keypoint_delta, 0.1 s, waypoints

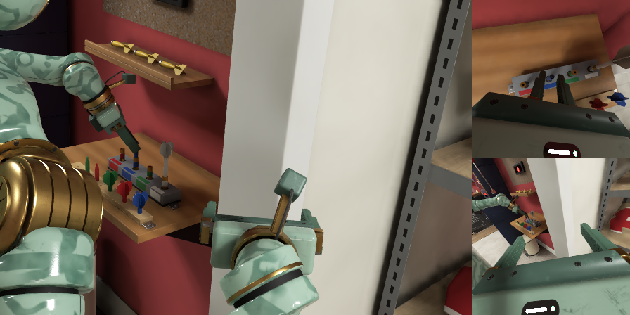R 61 353 644, 1 17 99, 100 0 -1, 110. L -195 525 1256, 55 82 17, 29 0 -96, 23. Base. Camera 616, 4 39 92, 100 -9 0

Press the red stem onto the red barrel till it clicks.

R500500500 L473489493501499495502499496 B500500500
